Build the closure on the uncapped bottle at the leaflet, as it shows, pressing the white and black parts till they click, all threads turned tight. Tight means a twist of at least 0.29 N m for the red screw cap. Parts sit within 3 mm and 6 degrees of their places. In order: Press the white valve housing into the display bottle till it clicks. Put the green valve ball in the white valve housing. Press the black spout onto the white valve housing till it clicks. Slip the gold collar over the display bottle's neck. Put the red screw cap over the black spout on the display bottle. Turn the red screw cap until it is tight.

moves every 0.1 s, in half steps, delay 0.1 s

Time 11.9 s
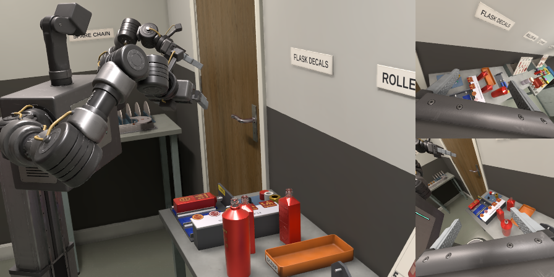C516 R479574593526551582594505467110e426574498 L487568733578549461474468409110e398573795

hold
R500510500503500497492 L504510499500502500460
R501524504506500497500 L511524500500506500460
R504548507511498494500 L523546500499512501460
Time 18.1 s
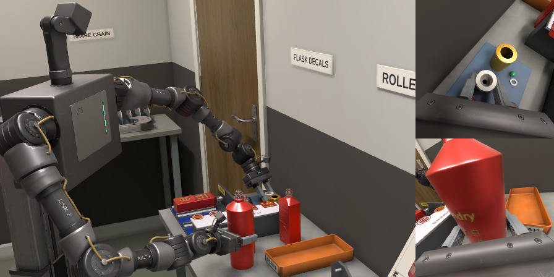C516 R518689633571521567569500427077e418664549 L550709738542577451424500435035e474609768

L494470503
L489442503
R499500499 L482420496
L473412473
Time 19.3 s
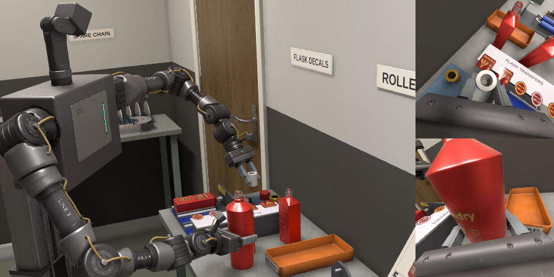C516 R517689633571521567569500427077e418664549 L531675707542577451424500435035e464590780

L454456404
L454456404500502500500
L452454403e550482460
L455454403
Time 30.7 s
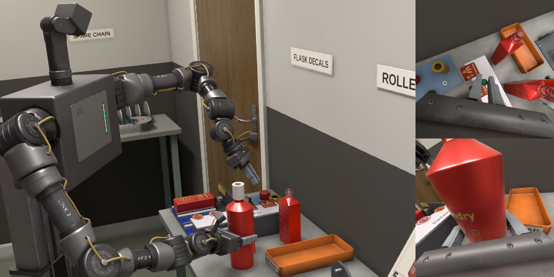C516 R517689633571520567569500427077e418664549 L532667685551584479462500408014e489583756

L473438410500524500500
L472438408499524501500
L471438410499522501500
L472444408500520500500
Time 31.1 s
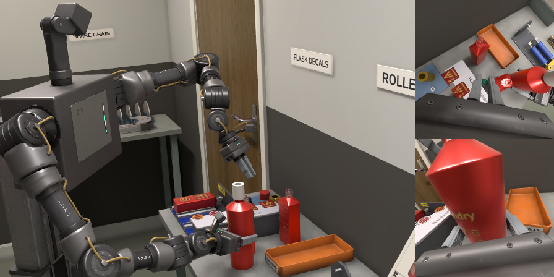C516 R518689633571520567569500427077e418664549 L527654666546584471447500415014e496574744

L472448406500522500500e522454423
L471456401500524500500e519458421
L468464401500524500500
L469476406500524500500
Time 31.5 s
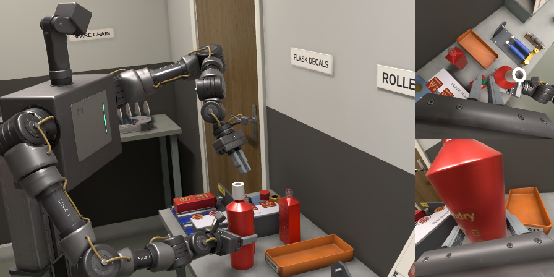C516 R517689633571520567569500427077e418664549 L521643646541584464434500425014e500564729

L474488415500522500500
L481498439500516500500
L488500463
L493500485499504501500
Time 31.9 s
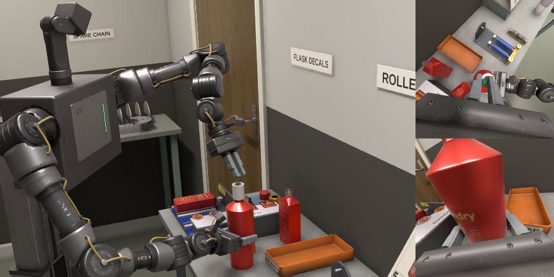C516 R517689633571520567569500427077e418664549 L516640630536584459425500434014e503562715

hold
hold
hold
L501508499
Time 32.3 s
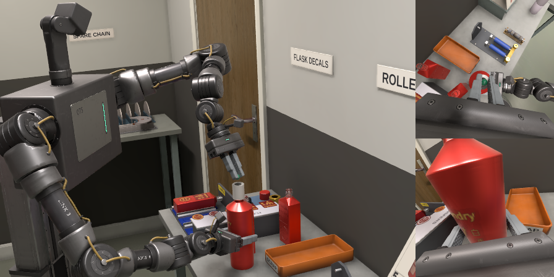C516 R517689633571520567569500427077e418664549 L514640627534584458423500437014e503563713

L501516499
L500520500
L500518500499500499511
L501512501
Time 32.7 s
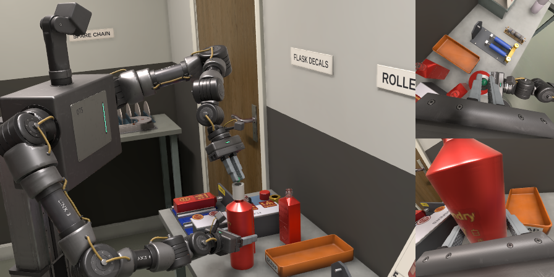C516 R517689633571520567569500427077e418664549 L515643627534584458423500436014e504565713

hold
L499500501
hold
hold
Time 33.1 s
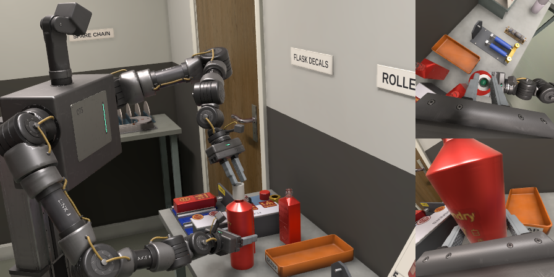C516 R517689633571520567569500427077e418664549 L515644627535584458423500436025e504566713

hold
hold
L501492501500496500500
L502484510500492500519
L505486535501488501500e492476517
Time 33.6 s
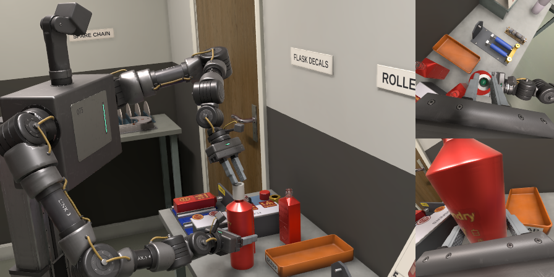C516 R518689633571520567569500427077e418664549 L515643627535584458424500435025e504566713

L509494565501482501500
L514508589500478500500
L517518603500476500500
L517524609501476501500
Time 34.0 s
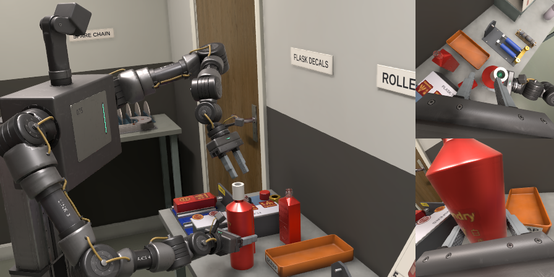C516 R517689632571520567569500427077e418664549 L517643642540584464433500426044e502563721

L517524609501474501500
L515528607500474500500e473516577
L515532604500474500500e470522577
L515536602500474500500e468528573
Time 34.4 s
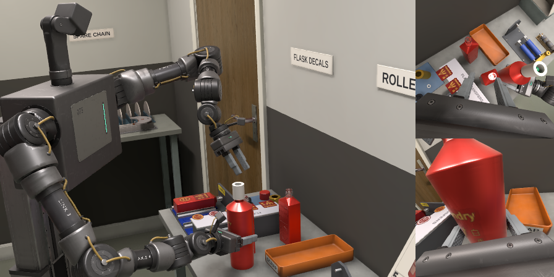C516 R517689633571520567569500427077e418664549 L520649664546584472448499415044e497567739

L514542600501474501500
L513548599501476501500
L514552597501476501500
L514556595500476500500
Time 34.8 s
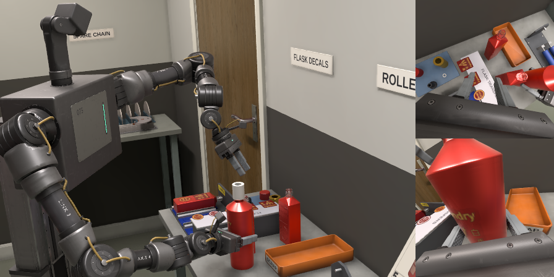C516 R517689633571520567569500427077e418664549 L523657683549585479462499407044e490574754

L514558595501476499500
L512560593501476499500
L511560589500476500500e458528543
L511562589500474500500
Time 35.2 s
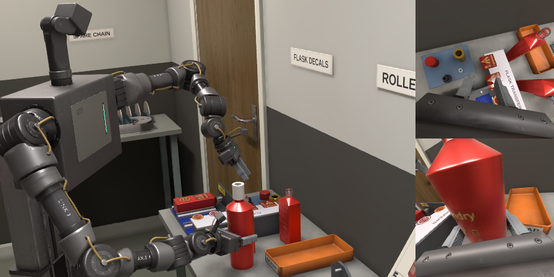C516 R517689633571520567569500427077e418664549 L526670705552585490481500402044e480583767

L512562590500474500500
L512564590500476500500
L511562589500476500500
L509556579500478500500
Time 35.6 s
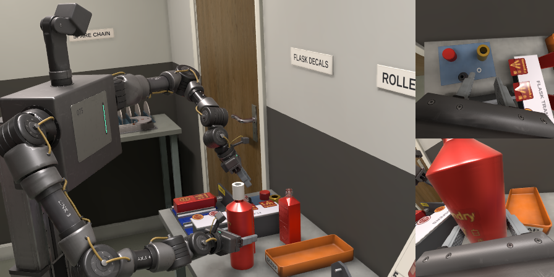C516 R517689633571520567569500427077e418664549 L529684723553585499499500400044e472589774

L508548569500480500500
L506536551500486500500
L503522531500492500500
L500508514
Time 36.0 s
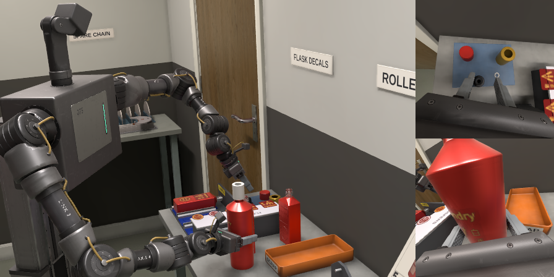C516 R517689633571520567569500427077e418664549 L530693736552585506511500401044e469593776

L500502503
hold
hold
L500508500
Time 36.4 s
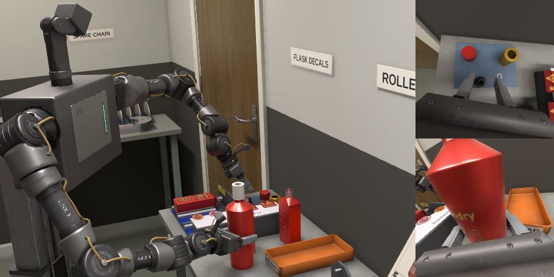C516 R517689633571520567569500427077e418664549 L530693737552585506512500401044e468593777

L499518501e511502489
L497534503e514510486
L501544501500500500500e515520484
L499550501e510530487
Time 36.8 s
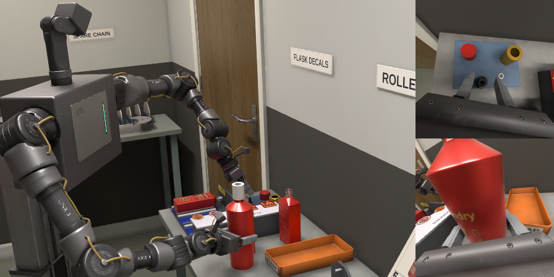C516 R517689633571520567569500427077e418664549 L530699738552585506512500401044e470594775

L500540500e503532491
L499530501
L499522501
hold
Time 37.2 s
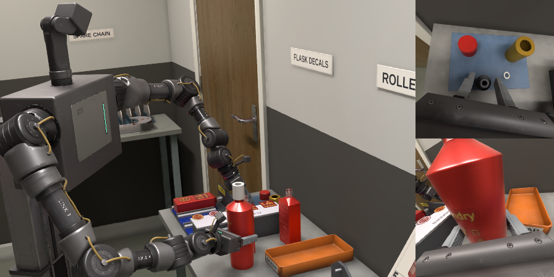C516 R518689633571520567569500427077e418664549 L530706738552585506512500401044e471600773

hold
L499502499501500499460
L499502499501500499460
L499502499501500499460
L499502499501500499460
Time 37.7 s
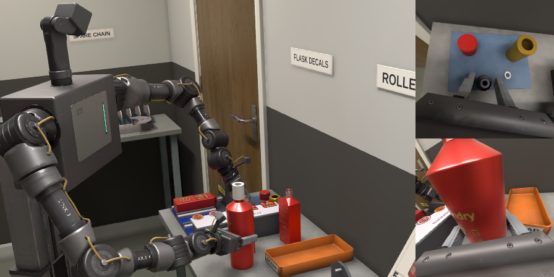C516 R517689633571520567569500427077e418664549 L530707738552585506512500401040e472601773

hold
hold
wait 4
L499490499501502499500
L499474496501504499500
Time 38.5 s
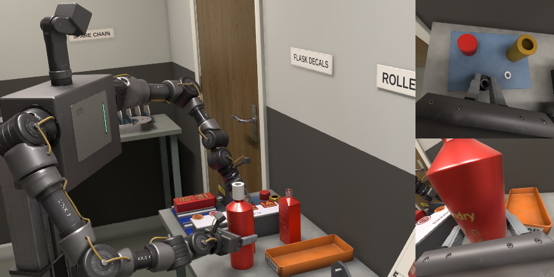C516 R517689633571520567569500427077e418664549 L530707738552585506512500401020e472601773

L498448493500510500500
L497426486499516501500
L497412466500522500500
L495410445500524500500
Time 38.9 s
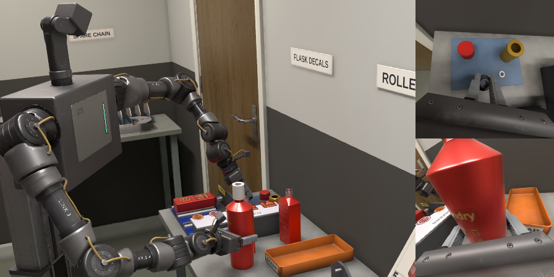C516 R518689633571520567569500427077e418664549 L530698737552585503505500400020e468596777

L492422425500524500500
L489434411500522500500e527474484
L488442404500522500500
L489444403500522500500
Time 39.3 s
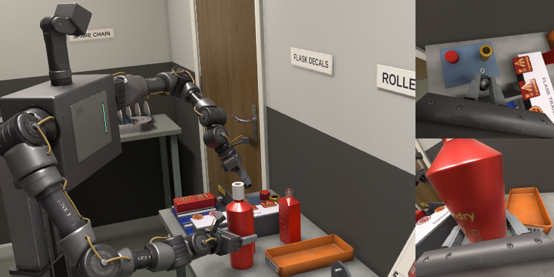C516 R517689633571520567569500427077e418664549 L528681722552585494488500401020e468590777

L489444403500522503500
L488444404500522503500
L488444404500522500500e553466446
L486444403500522500500
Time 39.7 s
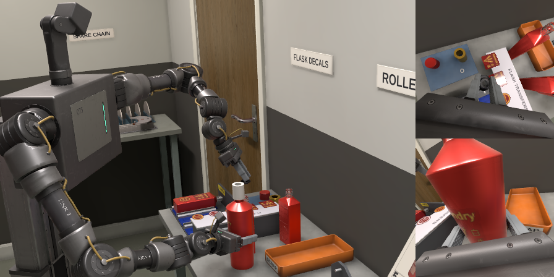C516 R518689633571520567569500427077e418664549 L526669702550585486473500404020e478586769

L487442401500522500500
L488444404500522500500
L487442401500522500500
L486444403500522500500e541454423
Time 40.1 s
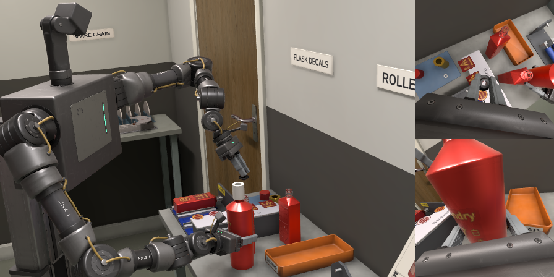C516 R518689633571520567569500427077e418664549 L523658682548585478458500409020e489578756

L486444403500522500500e534448425
L485444404500522500500
L486444403499522501500
L486450403499520501500
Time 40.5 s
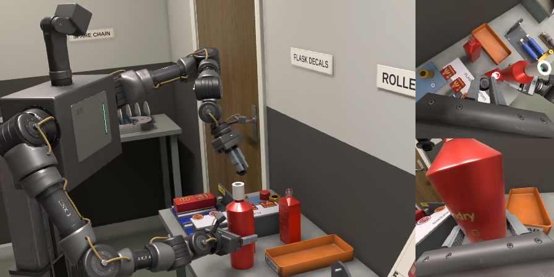C516 R518689633571520567569500427077e418664549 L520646662544585471444501417020e497568740

L486456400500520500500
L485466396500522500500e517472414
L485484401500524500500e515486428
L485500412500524500500e513502438
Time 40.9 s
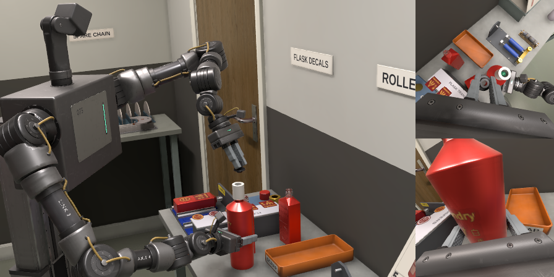C516 R517689633571520567569500427077e418664549 L517637641539585465432500426020e501561723

L491512441500518500500e511514457
L495512468497510500500e505512474
L498508487
hold
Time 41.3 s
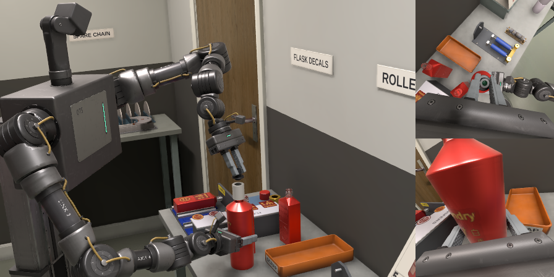C516 R518689632571520567569500427077e418664549 L515638627533585460423500436020e503562713

L500500500500500500500
hold
hold
L500504500
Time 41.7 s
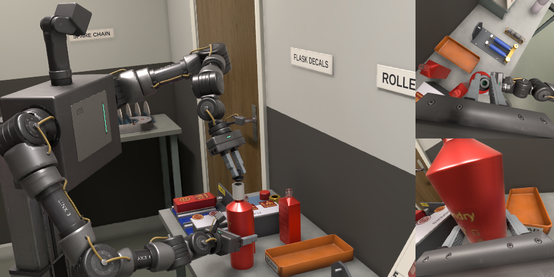C516 R517689633571520567569500427077e418664549 L515638627533585460423500436020e503562712

L499512501
L499524501
L499532501
L500532500
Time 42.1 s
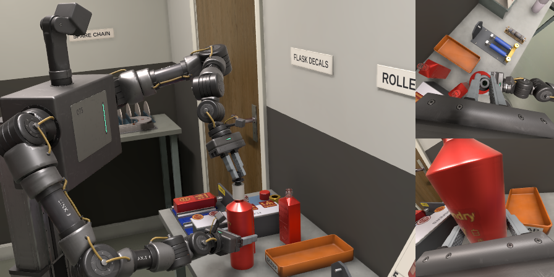C516 R517689633571520567569500427077e418664549 L515641627533585460423500436020e503564712

L500524500
L500532500
L501540501
L504542501
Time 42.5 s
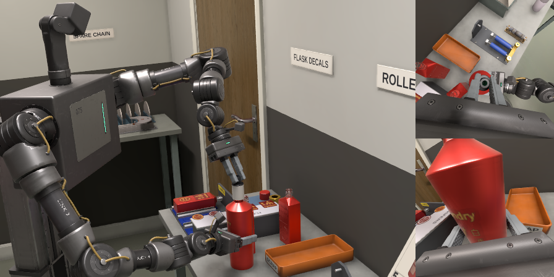C516 R517689632571520567569500427077e418664549 L514643627534585460423500436020e504566712

hold
hold
L506522503
L506504503501500501518
L506500500
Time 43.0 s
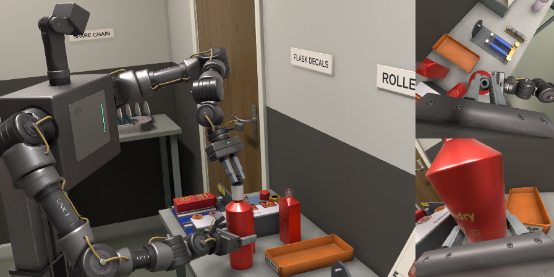C516 R517689632571520567569500427077e418664549 L514643627534585459423500436020e504567712

hold
hold
hold
hold
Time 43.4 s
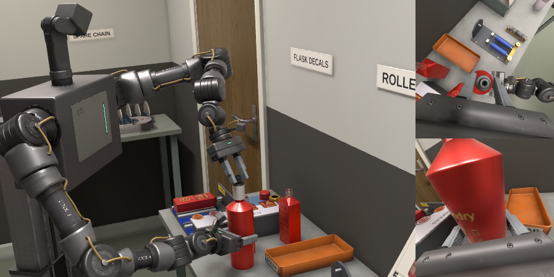C516 R518689633571520567569500427077e418664549 L515643627533585460423500436038e504566712

L499498501
L494496509500498500500
L489490520500496500500
L486486545500490497500
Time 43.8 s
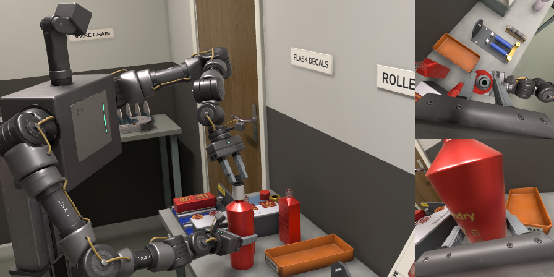C516 R518689633571520567569500427077e418664549 L515643627534585460423500436038e504566712

L490484571499486496529
L508496592497484497500e481492577
L528508603499482499500e479508594
L541514607499480499500e474524598
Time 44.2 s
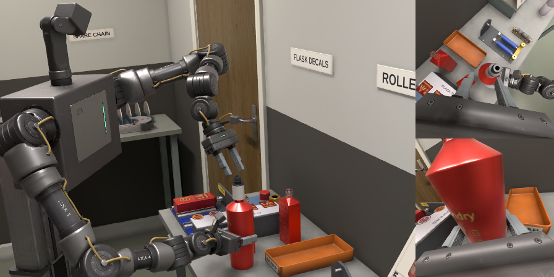C516 R517689632571520567569500427077e418664549 L513640640539584462429501429054e501563723

L541516604500482497500e469528601
L541516604499482496500e460526601
L541514601499482496500
L541516601499480496500
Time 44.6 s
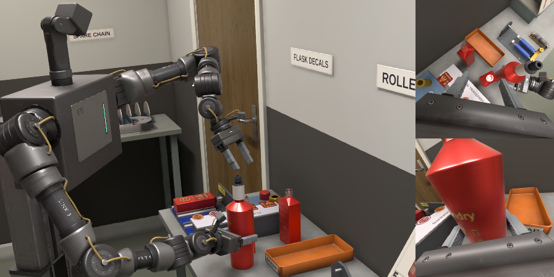C516 R518689633571520567569500427077e418664549 L522643662545583467439501420067e495568744

L544520604499480496500
L542526600499480496500
L542534597499480496500
L544546593499480496500e457530553
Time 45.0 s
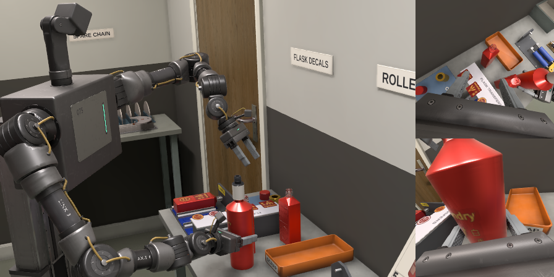C516 R517689633571520567569500427077e418664549 L531647684552581473451502413067e484576761

L543554587499480496500e464530543
L542564580499480496500
L540570573499480496500
L539578566499480496500
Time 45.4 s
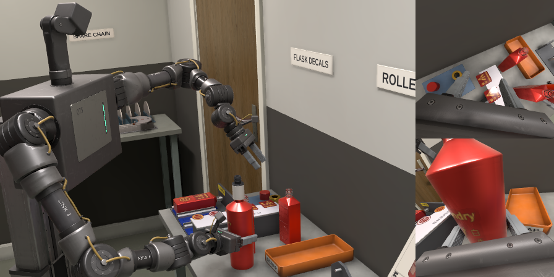C516 R517689633571520567569500427077e418664549 L540659702557580480464502407067e476583771

L537586559497480497500
L536588552497480497500
L537592548499482496500
L533584541499484496500
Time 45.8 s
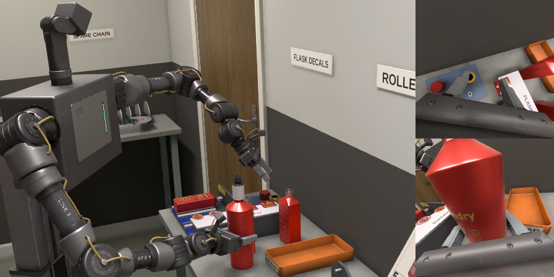C516 R517689633571520567569500427077e418664549 L548676715561578487478501402067e475591772

L527576535499486496500e515532481
L519554524499490496500
L513534513499494499500
L506514503499496499500
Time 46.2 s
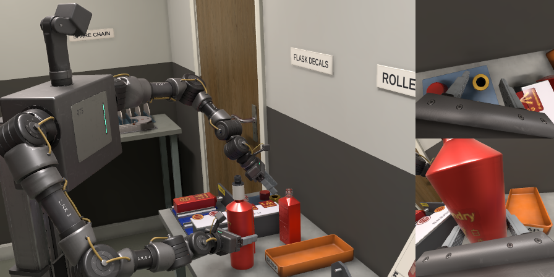C516 R518689633571520567569500427077e418664549 L553690723564577492487501401067e478598768

hold
hold
hold
L500508500
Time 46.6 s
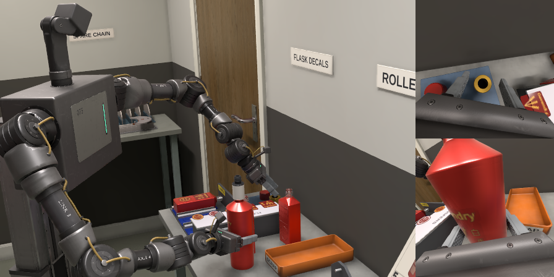C516 R517689633571520567569500427077e418664549 L554693724564576494490500401067e478599767

L500518500
L499536499
L499548499
L499548499
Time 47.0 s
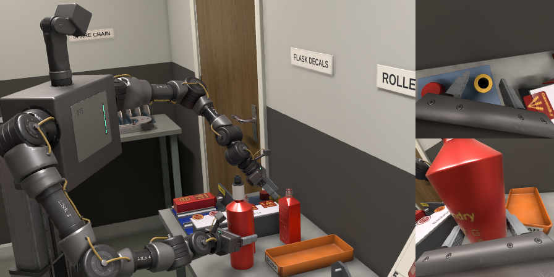C516 R517689633571520567569500427077e418664549 L554697724564576494490500401067e479601766

L500538500
L500528500500500500500
L499522501
L500512500
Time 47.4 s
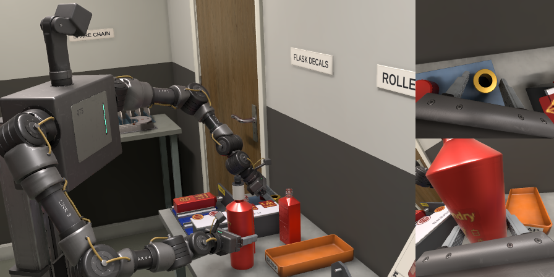C516 R518689633571520567569500427077e418664549 L554706724564576493490500401067e480606763

hold
hold
L500500500500500500473
hold
hold
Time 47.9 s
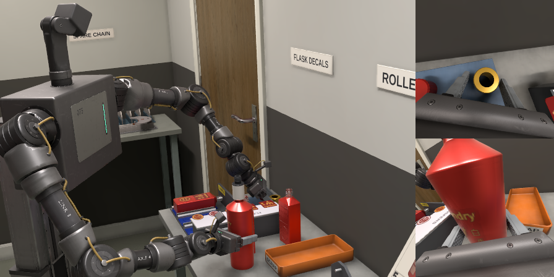C516 R517689633571520567569500427077e418664549 L554707724564576493490500401067e480607762

hold
hold
hold
L500498500500500500495
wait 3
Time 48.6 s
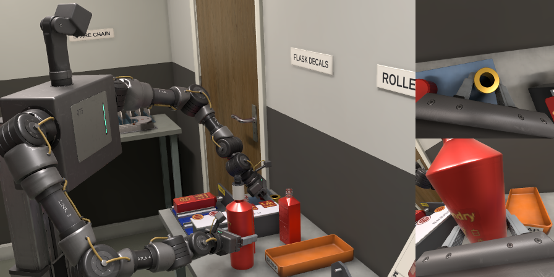C516 R517689633571520567569500427077e418664549 L554707724564576493490500401043e480607762

L499488499500502500500
L499472499500504500500
L497446494500508500500
L496424487500514500500e488450527
L488412469500518500500
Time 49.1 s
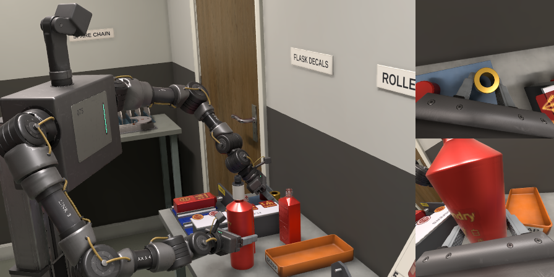C516 R518689633571520567569500427077e418664549 L554701723564576492487500401043e479604765

L481408451500518500500
L474416432500518500500
L469424420500518500500
L466432411501518501500
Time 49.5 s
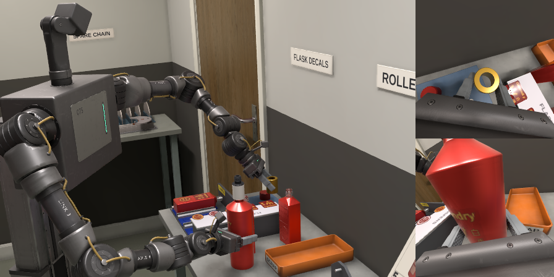C516 R517689633571520567569500427077e418664549 L550683714563576483474500403043e477594770

L465436410500518503500
L466436411499518501500e524470478
L465436413500518500500e529466473
L465434413500518500500e532466467
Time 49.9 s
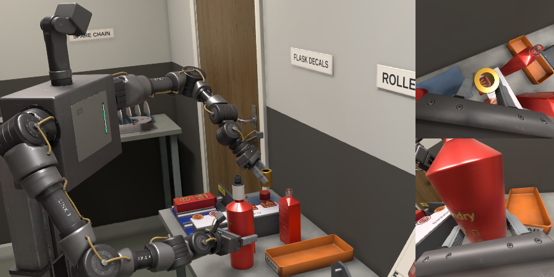C516 R518689633571520567569500427077e418664549 L543669696560576475462500408043e480589767

L465434413500518500500e535464461
L465436413500518500500e536460454
L464436411500518500500
L464436414500518503500
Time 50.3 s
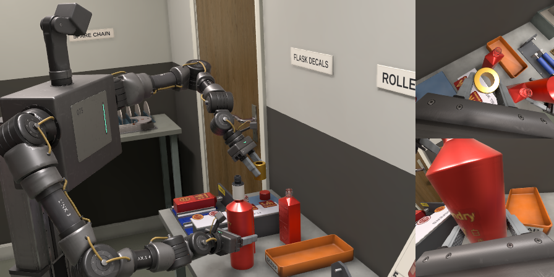C516 R517689633571520567569500427077e418664549 L536656678556576468450500413043e487581759

L464436414500518503500
L465436413500518500500
L464436411500518500500e529444428
L464438411500516500500e525438423
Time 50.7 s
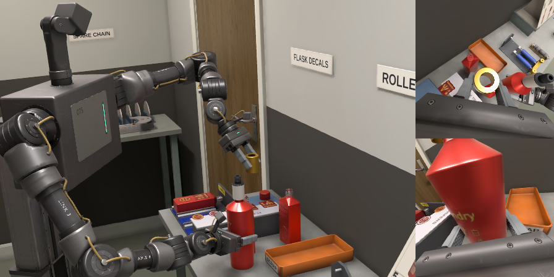C516 R518689633571520567569500427077e418664549 L528642660551576461439500421043e494572747

L461442409500516500500
L461454406500518500500
L461472406500520500500
L465500418500520500500
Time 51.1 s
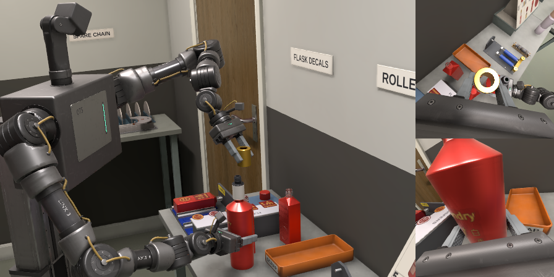C516 R517689633571520567569500427077e418664549 L520631641546577455430500428043e499560730

L474524441500516500500
L485536466e512524470
L494538486e508522486
L499536499
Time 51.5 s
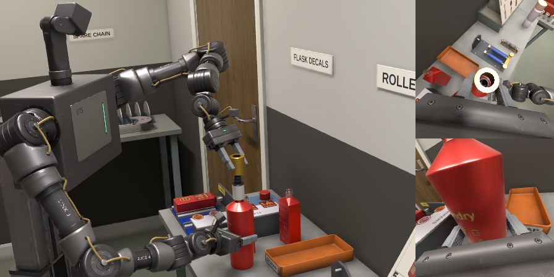C516 R517689632571520567569500427077e418664549 L515633627541577451423501436043e502562719

L499528501
L499516501
hold
hold
